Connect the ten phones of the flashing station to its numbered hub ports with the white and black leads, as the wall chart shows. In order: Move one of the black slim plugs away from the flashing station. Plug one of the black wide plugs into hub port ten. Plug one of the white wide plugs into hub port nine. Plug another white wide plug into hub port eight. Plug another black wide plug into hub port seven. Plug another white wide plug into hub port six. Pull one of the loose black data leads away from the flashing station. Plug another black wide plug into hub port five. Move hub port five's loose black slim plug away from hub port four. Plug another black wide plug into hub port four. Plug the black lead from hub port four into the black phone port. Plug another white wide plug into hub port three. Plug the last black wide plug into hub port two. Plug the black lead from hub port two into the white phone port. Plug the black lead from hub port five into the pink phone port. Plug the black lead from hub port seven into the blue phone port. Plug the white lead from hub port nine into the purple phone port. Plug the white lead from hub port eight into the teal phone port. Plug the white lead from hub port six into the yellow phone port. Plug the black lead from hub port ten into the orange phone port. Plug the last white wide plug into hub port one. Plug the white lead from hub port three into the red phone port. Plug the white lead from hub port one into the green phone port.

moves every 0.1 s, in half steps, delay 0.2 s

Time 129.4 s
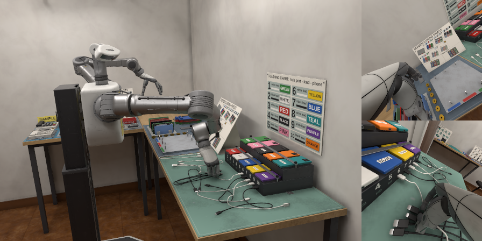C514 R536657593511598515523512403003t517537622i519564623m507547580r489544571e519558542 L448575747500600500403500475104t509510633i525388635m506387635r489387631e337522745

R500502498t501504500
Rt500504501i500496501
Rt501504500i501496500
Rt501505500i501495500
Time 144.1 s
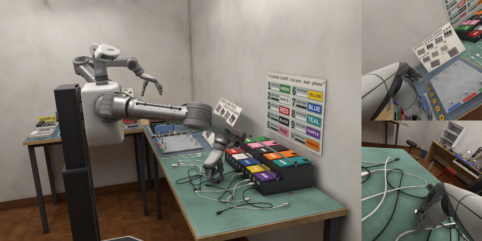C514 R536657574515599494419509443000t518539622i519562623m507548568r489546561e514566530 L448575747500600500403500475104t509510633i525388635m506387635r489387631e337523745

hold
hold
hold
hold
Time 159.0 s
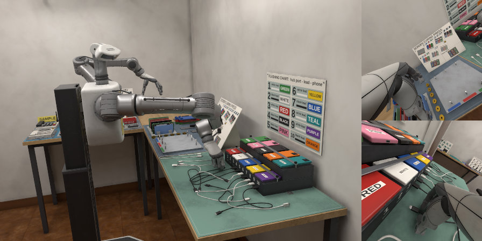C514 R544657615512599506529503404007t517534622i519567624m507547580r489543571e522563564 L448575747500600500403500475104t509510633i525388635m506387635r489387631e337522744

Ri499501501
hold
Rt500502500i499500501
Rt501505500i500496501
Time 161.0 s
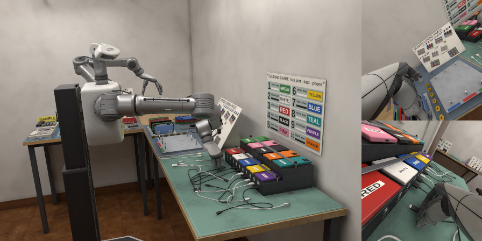C514 R544657614513599506529502404000t519545622i520559623m507547574r489543566e522563565 L448575747500600500403500475104t509510633i525388635m506387635r489387631e337522745

R498456499t501506497i501494497m500500498r500501498
R499438496i500495498m500500497
R504426491t500504499i500497499m500500498r500501498
R522424472500502500500t500504498i500496498
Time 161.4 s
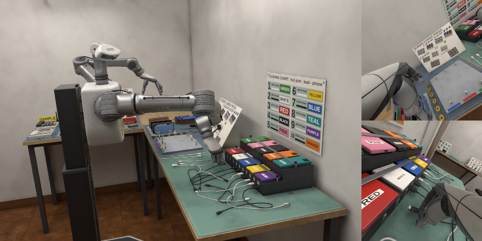C514 R544652614513599506529502404000t519545623i520559624m507548573r489545565e522559563 L448575747500600500403500475104t509510633i525388635m506387635r489387631e337522744

R542430451500506500500t501505498
R558440433500508500500
R566448425498510499500
R571456426498510499500m500500501r500500501
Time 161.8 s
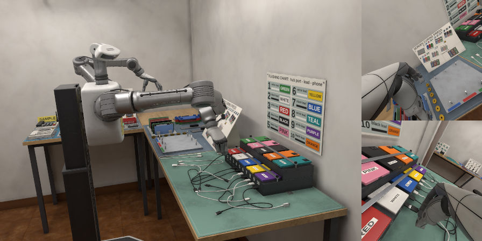C514 R550635607513599506526503403000t519545623i519559624m507548571r489546563e521549556 L448575747500600500403500475104t509510633i525388635m506387635r489387631e337522744

R573464435500508498500
R574484458500506498500
R572504481500504498500
R555514497t501506498i501495498r500500499
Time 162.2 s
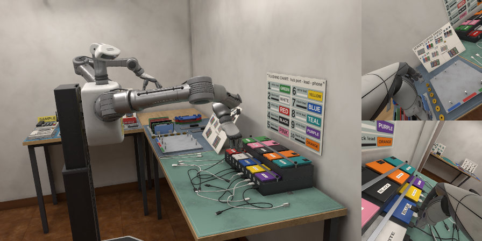C514 R566626593514599505520502402000t519545623i519559624m507548571r489546564e518544546 L448575747500600500403500475104t509510633i525388635m506387635r489387631e337522744

R536514504t501507497i501494497m500500498r500500498
R515508503t501508497i501493497m500501498
Rt501507497i501494497m500501497r500501498
Rt501506498i501495498
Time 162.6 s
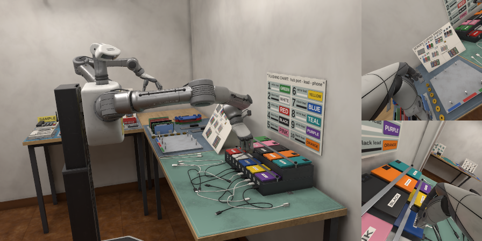C514 R577629592514599504518501402000t519545623i519559624m507548570r489546562e520547550 L448575748500600500403500475104t509510633i525388635m506387635r489387631e337522744

Rt501504498i501496498m500499500r499500500
R500500498m500499502r500499502
Rm500499503
hold
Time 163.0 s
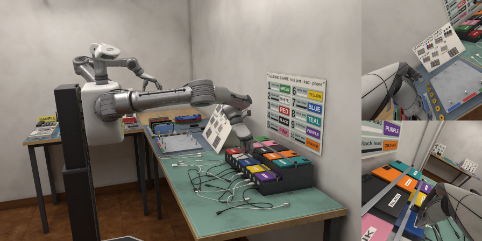C514 R577629592515599504519501402000t519545623i519559624m507548569r489546561e520547550 L448575747500600500403500475104t509510633i525388635m506387635r489387631e337522744

hold
R502498501503502503500
R509498504506502507500
R509500502506500507500
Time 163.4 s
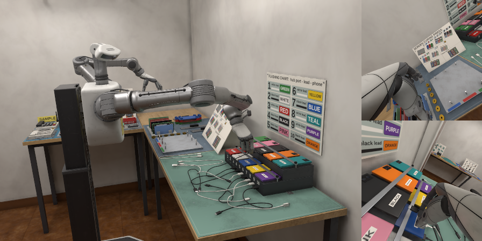C514 R577629592514599504518502402000t519545623i520559624m507547571r489545563e520547550 L448575747500600500403500475104t509510633i525388635m506387635r489387631e337522744

R506500501m500500501r500500501
R506498499
R506498499
R506498501
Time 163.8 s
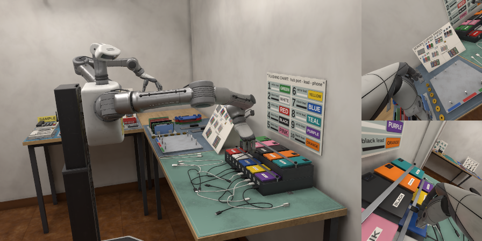C514 R579629593510599507518505402000t519545623i520559624m507547572r489545563e520548551 L448575747500600500403500475104t509510633i525388635m506387635r489387631e337522744

R508498500t501506498i501495498
R508500500i501494498m500501499r500500499
Rt501508497i501493497m500501498r500500498
Rm500501497r500501497
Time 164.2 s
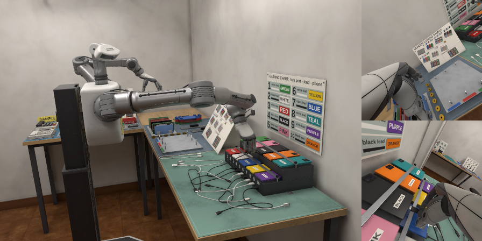C514 R580629593510599507518505402000t519545623i520559624m507547572r489545564e520549552 L447575747500600500403500475104t509510633i525388635m506387635r489387631e337522744

Rt501509496i501492495
Rt501509496i501491495m500500498
Rt501509496
Rt501509496
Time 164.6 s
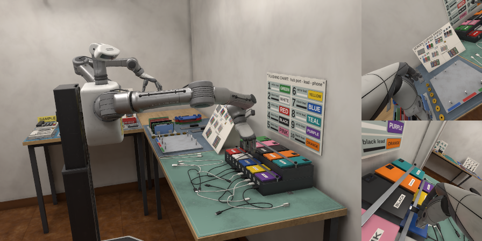C514 R580629593510599507518505402000t519545623i519559624m507548569r489546561e520549552 L448575747500600500403500475104t509510633i525388635m506387635r489387631e337522745

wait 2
R500498498
R493498497
R489500496
R486498495t501508496i502493496r500500499
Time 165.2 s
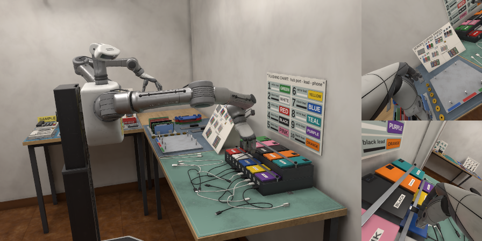C514 R580629593511599507518505402000t519545623i519559624m507548568r489546561e520549552 L448575747500600500403500475104t509510633i525388635m506387635r489387631e337522745

Rt500506498i501495498
Rt500505498i501496498m500500502r500499501
Rt500505498r500499503
Rt500505498m500499503
